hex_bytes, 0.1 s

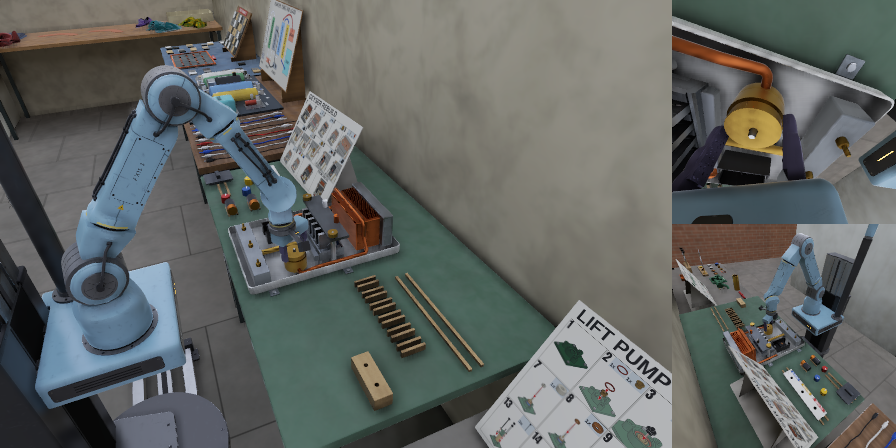R -154 715 891, 1 100 0, -60 0 -80, 66. Base. Camera 772, -2 57 82, 100 3 0

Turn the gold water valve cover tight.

83B7EE8038017FF5E2158800800800
